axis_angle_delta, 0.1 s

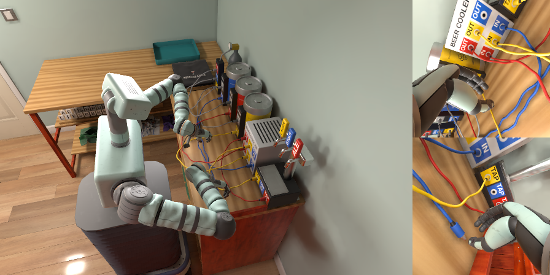R 415 -101 53, 6 -32 -95, 100 1 6, 20, tips 12 23 104, 20 56 105, 5 55 105. L 401 188 140, 7 32 -95, -100 3 -7, 21, tips 13 -23 104, 20 -56 105, 5 -56 105. Base. Camera 206 -700 1114, 16 67 -72, 97 -23 -1

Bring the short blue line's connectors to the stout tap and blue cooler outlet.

right position: 0.1 0.1 -0.5; rotation: 0.39 -0.29 0.88 0.1; gripper: 2.0; thumb: 0.0 0.0 0.0; index: 0.0 0.0 0.0; middle: 0.0 0.1 0.0
left position: -0.1 0.0 -0.4; rotation: -0.30 0.90 -0.32 0.1; gripper: 2.0; thumb: 0.0 0.0 0.0; index: 0.0 -0.1 0.0; middle: 0.0 0.0 0.0
base: 0.0 0.0 0.0
